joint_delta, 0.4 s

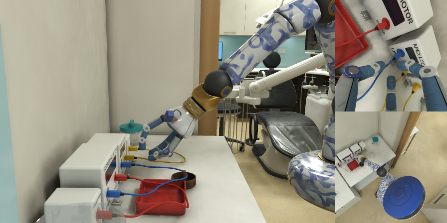R joints -51 30 -26 108 -19 2 98, 614 258 986, 68 16 -71, 54 -76 35, 27, tips 0 -21 147, 18 10 146, -19 11 147. Torso joints 527. Base. Camera 384 1070 1269, 21 -96 -20, -98 -22 0

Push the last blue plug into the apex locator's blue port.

R684465732415565761372501t500500500i499500500m500500500
